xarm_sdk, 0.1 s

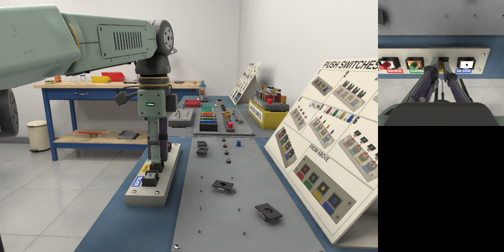R 571 -35 50, 0 0 -100, -27 -96 0, 9. Base. Camera 541 -551 246, 19 95 -25, 98 -20 0
arm.set_servo_cartesian([570.8, -35.1, 49.7, -179.9, 0.1, -15.7])
arm.set_gripper_position(65)
base.move(0.0, 0.0, 0.0)

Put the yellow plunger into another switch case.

arm.set_servo_cartesian([570.5, -34.3, 49.6, -179.9, 0.1, -15.7])
arm.set_gripper_position(171)
base.move(-0.1, -0.2, 0.0)
